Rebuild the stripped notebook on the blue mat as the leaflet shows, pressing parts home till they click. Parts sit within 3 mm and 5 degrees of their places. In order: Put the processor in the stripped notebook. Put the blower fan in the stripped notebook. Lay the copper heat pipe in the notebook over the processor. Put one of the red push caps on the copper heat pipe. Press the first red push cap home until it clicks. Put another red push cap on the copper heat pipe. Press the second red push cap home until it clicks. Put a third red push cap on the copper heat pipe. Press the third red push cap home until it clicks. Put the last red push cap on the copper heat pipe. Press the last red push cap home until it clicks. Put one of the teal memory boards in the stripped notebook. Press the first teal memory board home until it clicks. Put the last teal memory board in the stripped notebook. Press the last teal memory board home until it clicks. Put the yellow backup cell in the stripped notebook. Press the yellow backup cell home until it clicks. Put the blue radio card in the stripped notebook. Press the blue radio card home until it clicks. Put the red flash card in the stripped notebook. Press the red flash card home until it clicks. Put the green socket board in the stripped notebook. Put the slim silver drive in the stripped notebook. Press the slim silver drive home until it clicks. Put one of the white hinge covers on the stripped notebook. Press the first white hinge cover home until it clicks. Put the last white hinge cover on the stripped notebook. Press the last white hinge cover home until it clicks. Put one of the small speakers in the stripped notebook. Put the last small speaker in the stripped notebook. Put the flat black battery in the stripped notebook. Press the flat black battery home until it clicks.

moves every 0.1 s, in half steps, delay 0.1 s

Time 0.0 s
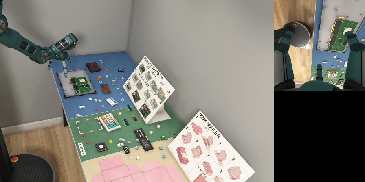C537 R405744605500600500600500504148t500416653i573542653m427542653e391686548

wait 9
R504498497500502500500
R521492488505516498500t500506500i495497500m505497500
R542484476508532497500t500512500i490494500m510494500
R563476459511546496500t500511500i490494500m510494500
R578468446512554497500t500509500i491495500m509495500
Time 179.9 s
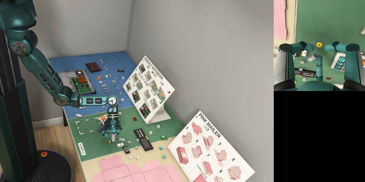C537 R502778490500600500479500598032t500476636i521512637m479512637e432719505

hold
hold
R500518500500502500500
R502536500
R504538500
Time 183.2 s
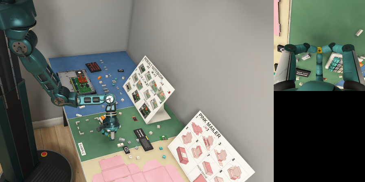C537 R499778496500600500468500595015t500484636i514508636m487508636e429721506

R441496590500450500500
R441500590500452500500
R441502590500452502500
R439502592500452502500
R441500592502452500500
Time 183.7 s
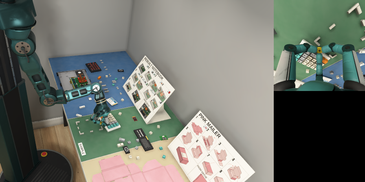C537 R483777519500600499430501572015t500484636i514508636m487508636e411727510

R441500590502450500500
R441502590502450502500
R441502592502452502500
R441500592502452502500
R441500590502452500500
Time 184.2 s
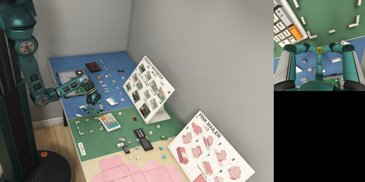C537 R468777544500600499406500534015t500484636i514508636m487508636e400729510

R441500592502452500500
R441500592502452502500
R441500590502452502500
R441500590502452500500
R441500592500452500500
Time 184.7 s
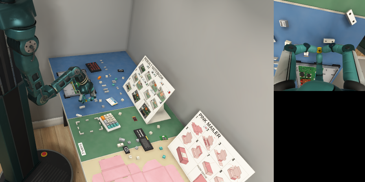C537 R452777568500600500400500490015t500484636i514508636m487508636e397729512

R441500592500452502500
R443502588502452502500
R447502580502456502500t500502499i498497499m502498499
R460504563502466500500
R473508541502478500500
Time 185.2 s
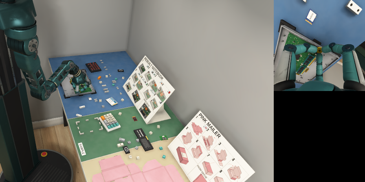C537 R437777590500600499413500450015t500484636i514508636m487508636e398728520

R487514520502488502500i498497498m502498498
R496516506i498497498m502498498
R502512500i498497498m502498498
R500510500i498497498m502498498
R500506500i498497498m502498498
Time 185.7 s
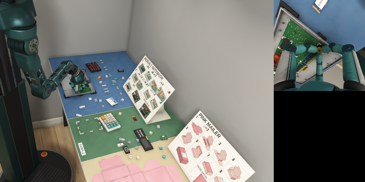C537 R434781594500600500418500443015t500484636i514508636m487508636e398727522

R500504500i498497498m502498498
Ri498497498m502498499
Ri498497498m502498499
Ri498497498m502498499
Ri498497498m502498498
